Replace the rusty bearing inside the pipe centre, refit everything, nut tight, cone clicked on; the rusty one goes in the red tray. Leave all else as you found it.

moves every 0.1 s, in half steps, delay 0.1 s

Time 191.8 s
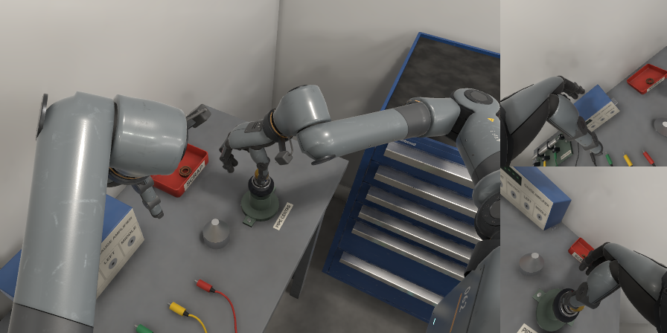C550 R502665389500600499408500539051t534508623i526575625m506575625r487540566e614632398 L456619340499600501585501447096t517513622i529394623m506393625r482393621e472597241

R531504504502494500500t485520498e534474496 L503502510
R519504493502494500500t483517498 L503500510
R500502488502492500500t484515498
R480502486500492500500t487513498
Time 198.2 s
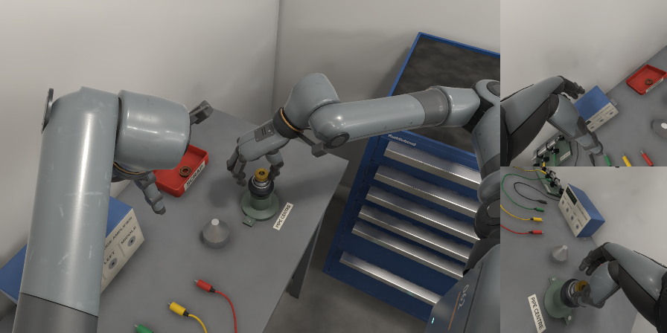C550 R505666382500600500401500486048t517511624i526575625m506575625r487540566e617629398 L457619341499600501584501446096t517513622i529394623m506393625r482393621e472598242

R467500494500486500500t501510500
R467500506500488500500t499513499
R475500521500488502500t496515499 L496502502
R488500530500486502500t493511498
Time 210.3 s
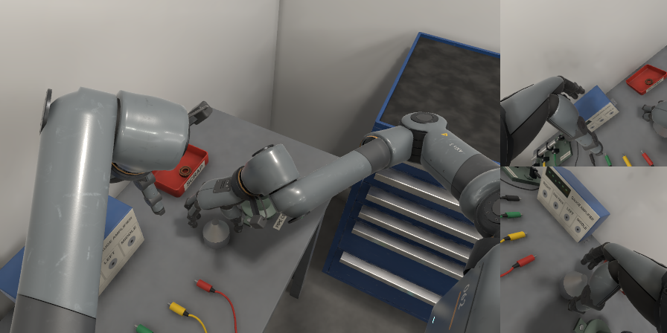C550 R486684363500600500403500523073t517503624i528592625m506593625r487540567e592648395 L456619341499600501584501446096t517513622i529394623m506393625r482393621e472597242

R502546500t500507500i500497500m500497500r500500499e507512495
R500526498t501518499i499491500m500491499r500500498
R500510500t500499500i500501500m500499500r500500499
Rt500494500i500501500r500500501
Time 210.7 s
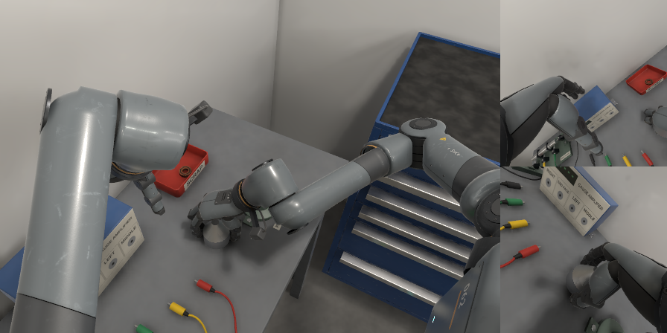C550 R486690363500600500403500523054t517515624i527585625m506585624r487540565e593649394 L456619341499600501584501446096t517513622i529394623m506393625r482393621e472597242

Rt500488499
Rt500502500i500499500m500496500
Rt500511500i499493500m500490500
Ri499490500m500488500
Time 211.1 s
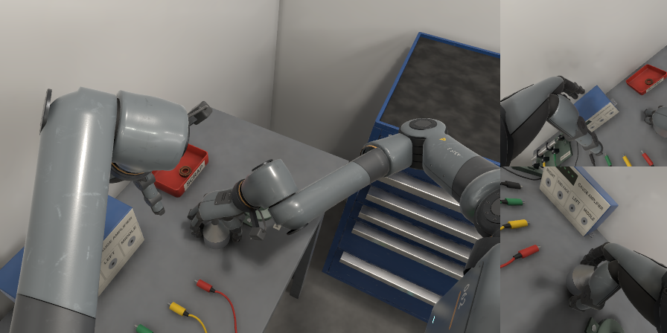C550 R486690363500600500403500523060t517510624i527587625m506585625r487540567e593649394 L456619341499600501584501446096t517513622i529394623m506393625r482393621e472597242

Rt500511500i499491500
Rt500498500i500498500m500499500
Rt501516497i500494499m500491497r500500499
Rt503535491i499485498m500482495r500500497
Rt505548483i498477496m500475492
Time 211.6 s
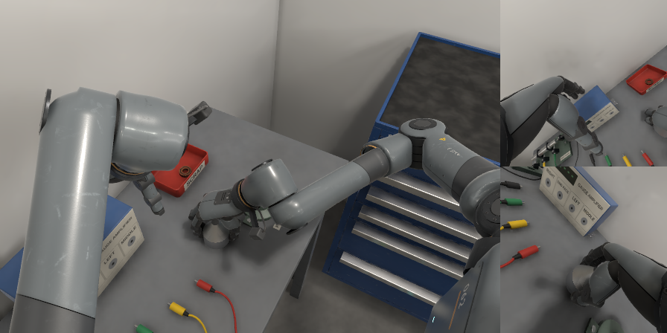C550 R486690363500600500403500523050t517515623i527582625m506582625r487540566e593650394 L456619341499600501584501446096t517513622i529394623m506393625r482393621e472597242

Rt505546483r500500497
Rt505547482i498475495m500472492r500500497
Rr500500497
Rr500500497
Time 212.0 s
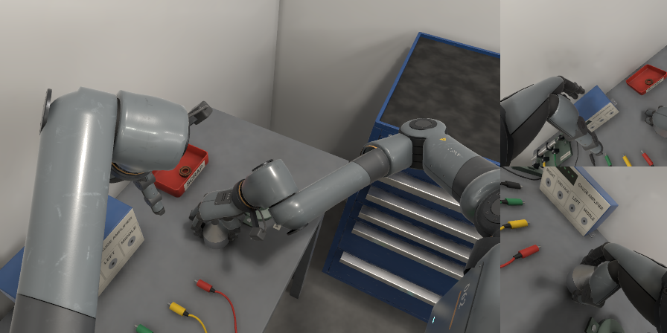C550 R486690363500600500403500523049t516517624i527581625m506582625r487540561e593650394 L456619341499600501584501446096t517513622i529394623m506393625r482393621e472597242

hold
R502494500m500472491r500500497
R504474501
R505446505
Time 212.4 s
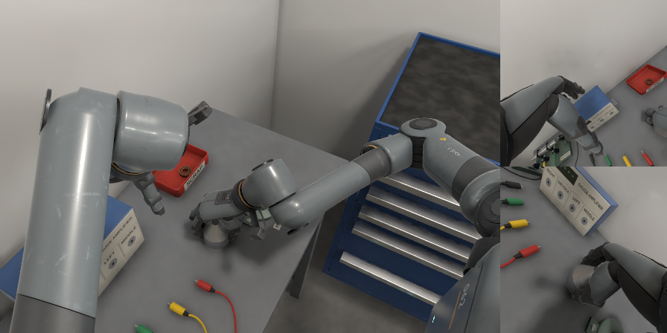C550 R486689364501600500403501523049t516517624i527581625m506582625r487540559e593649394 L456619341499600501584501446096t517513622i529394623m506393625r482393621e472597242

R509410507r500501498
R515386508
R518374512
R525382521r500502499
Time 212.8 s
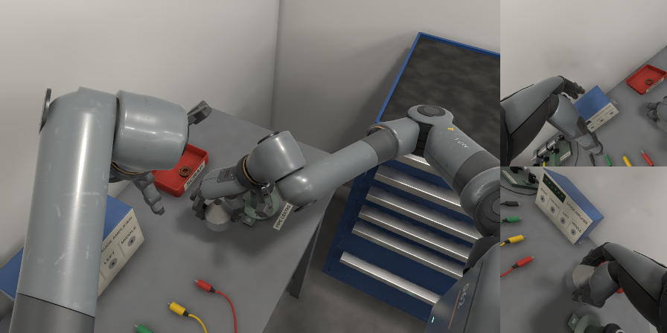C550 R489665366500600500403500523049t516517624i527581625m506582625r487541557e594640397 L456619341499600501584501446096t517513622i529394623m506393625r482393621e472597242

R546406541e548442516
R566436560
R580466574
R580488574
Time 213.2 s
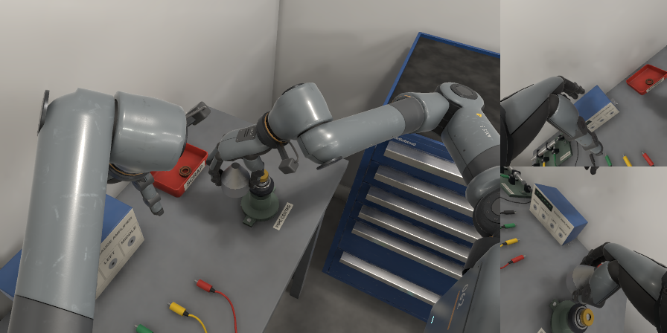C550 R503654379500600499403500523049t516517624i527581625m506582625r486543556e609629399 L456619341499600501584501446096t517513622i529394623m506393625r482393621e472597242

R559510555
R534520532
R514514512t508547482
R502502502 L498500496
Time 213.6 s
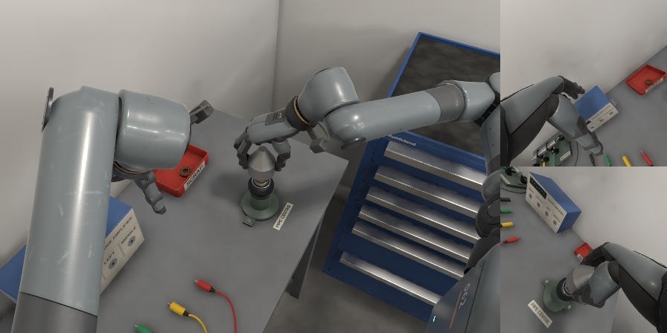C550 R510657386500600499403500523049t516517624i527581625m506582625r486543556e622623396 L456619342499600501584501446096t517513622i529394623m506393625r482393621e472597242

hold
hold
R502496500502500500500 L502500500
hold
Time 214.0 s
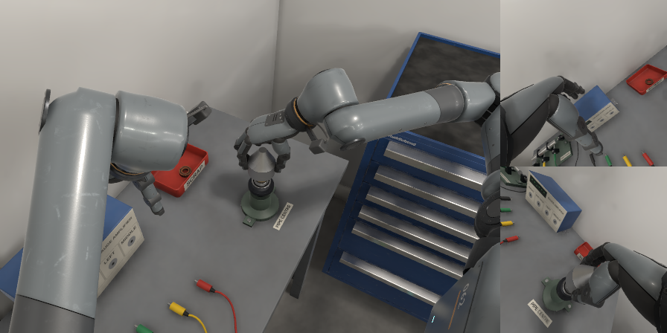C550 R510657386500600500403500523049t518516624i527581625m506581625r486543556e622623396 L456619341499600501584501446096t517513622i529394623m506393625r482393621e472597242

hold
hold
R502504500
R504512499
R504516499
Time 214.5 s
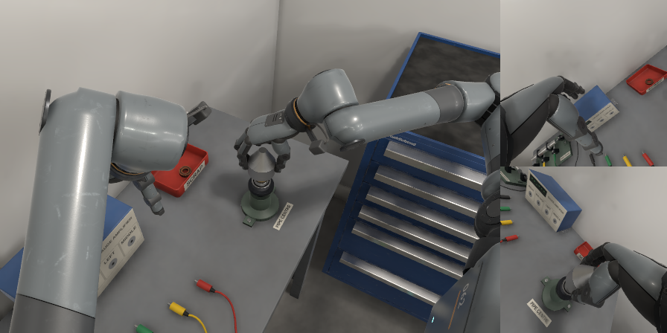C550 R510659386500600500403500523049t518516624i527581625m506581625r486543556e623623396 L456619341499600501584501446096t517513622i529394623m506393625r482393621e472597242

R502514500500498500500
R500510498500486500500
R500508498500474500500t505547481
R500504500500468502500
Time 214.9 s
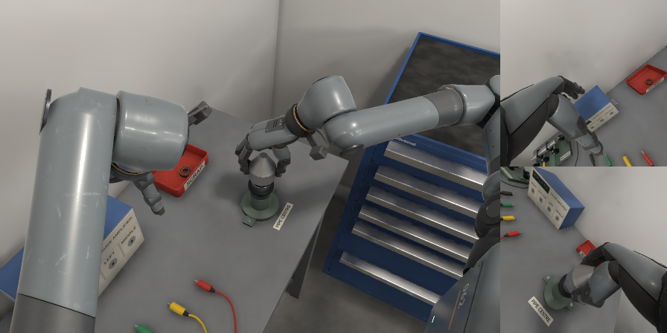C550 R510662386501600500401501514049t518516624i527581625m506581625r486543556e623624396 L456619341499600501584501446096t517513622i529394623m506393625r482393621e472597242

R502504502500468502500e502492500
R502504500500468500500
R502504500500466500500
R500500500500466500500
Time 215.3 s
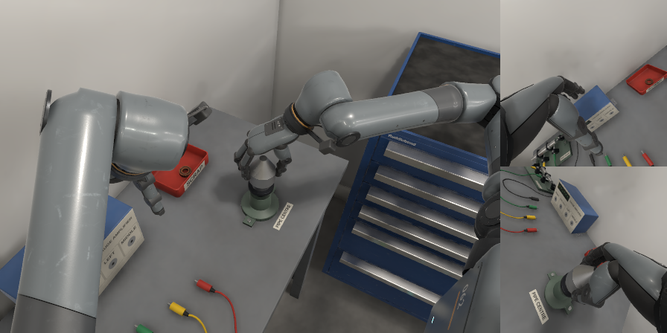C550 R511664386500600500400500492049t517516624i527581625m506581625r486543556e624624396 L456619341499600501584501446096t517513622i529394623m506393625r482393621e472598242

R500502500500468500500
R500502500500466500500
R500504500502466500500
R500502500502468500500
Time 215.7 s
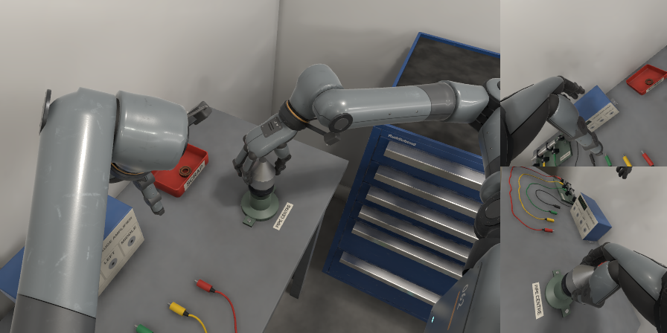C550 R510666386500600499406500467049t517516624i527581625m506581625r486543556e621628397 L456619341499600501584501446096t517513622i529394623m506393625r482393621e472598242

R500504498500468500500
R500506500500466500500
R500506500500466500500
R500500500502468500500
